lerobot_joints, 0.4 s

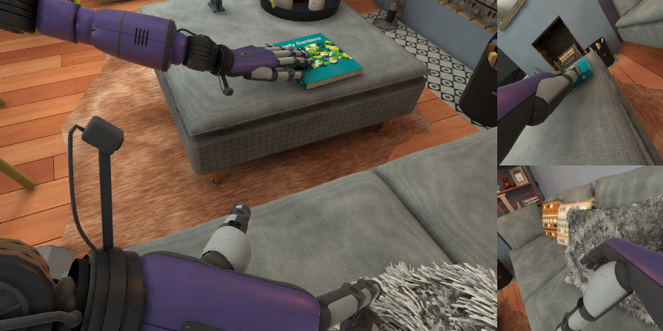R joints 51 21 -52 110 -2 -77 120, 897 -50 637, 50 60 -62, 73 -68 -7, 168, tips 26 -19 216, 37 182 218, 7 183 219, -22 184 213, -49 181 180. L joints 47 37 -38 58 -3 -33 66, 1008 702 323, 31 15 -94, -85 -39 -35, 54, tips 97 -181 130, 47 -253 167, 7 -271 174, -31 -255 169, -70 -215 149. Torso joints 197. Camera 795 -241 1057, 10 65 -76, 99 -13 2
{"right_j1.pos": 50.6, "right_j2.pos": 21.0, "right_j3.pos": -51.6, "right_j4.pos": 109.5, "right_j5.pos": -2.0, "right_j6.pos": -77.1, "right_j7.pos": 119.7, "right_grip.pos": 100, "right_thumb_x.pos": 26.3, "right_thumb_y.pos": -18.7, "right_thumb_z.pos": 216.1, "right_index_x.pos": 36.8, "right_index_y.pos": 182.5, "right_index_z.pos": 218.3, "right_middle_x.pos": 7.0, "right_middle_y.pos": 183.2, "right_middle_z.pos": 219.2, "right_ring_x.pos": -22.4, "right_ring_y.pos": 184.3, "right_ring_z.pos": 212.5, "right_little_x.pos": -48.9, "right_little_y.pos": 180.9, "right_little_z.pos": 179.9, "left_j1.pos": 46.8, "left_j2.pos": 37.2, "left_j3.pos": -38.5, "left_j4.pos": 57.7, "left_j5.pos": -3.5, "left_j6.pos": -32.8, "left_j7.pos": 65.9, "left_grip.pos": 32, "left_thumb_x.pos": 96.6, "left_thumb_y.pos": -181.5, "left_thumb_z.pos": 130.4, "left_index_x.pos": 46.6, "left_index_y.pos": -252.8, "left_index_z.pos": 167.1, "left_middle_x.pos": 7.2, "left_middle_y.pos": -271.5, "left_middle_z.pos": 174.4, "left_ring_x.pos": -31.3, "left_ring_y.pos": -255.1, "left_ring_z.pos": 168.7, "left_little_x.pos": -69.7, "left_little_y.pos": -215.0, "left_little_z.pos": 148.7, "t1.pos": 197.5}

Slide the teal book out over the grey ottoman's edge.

{"right_j1.pos": 50.8, "right_j2.pos": 20.9, "right_j3.pos": -51.6, "right_j4.pos": 109.4, "right_j5.pos": -1.9, "right_j6.pos": -77.3, "right_j7.pos": 119.6, "right_grip.pos": 100, "right_thumb_x.pos": 26.2, "right_thumb_y.pos": -18.6, "right_thumb_z.pos": 216.2, "right_index_x.pos": 36.9, "right_index_y.pos": 182.3, "right_index_z.pos": 218.3, "right_middle_x.pos": 7.0, "right_middle_y.pos": 183.2, "right_middle_z.pos": 219.2, "right_ring_x.pos": -22.4, "right_ring_y.pos": 184.3, "right_ring_z.pos": 212.5, "right_little_x.pos": -48.6, "right_little_y.pos": 180.8, "right_little_z.pos": 179.7, "left_j1.pos": 47.2, "left_j2.pos": 37.4, "left_j3.pos": -40.0, "left_j4.pos": 56.9, "left_j5.pos": 3.5, "left_j6.pos": -34.8, "left_j7.pos": 62.9, "left_grip.pos": 23, "left_thumb_x.pos": 96.6, "left_thumb_y.pos": -181.5, "left_thumb_z.pos": 130.3, "left_index_x.pos": 45.6, "left_index_y.pos": -239.7, "left_index_z.pos": 181.3, "left_middle_x.pos": 7.1, "left_middle_y.pos": -248.2, "left_middle_z.pos": 197.7, "left_ring_x.pos": -31.3, "left_ring_y.pos": -243.5, "left_ring_z.pos": 180.8, "left_little_x.pos": -69.7, "left_little_y.pos": -214.8, "left_little_z.pos": 148.8, "t1.pos": 195.7}
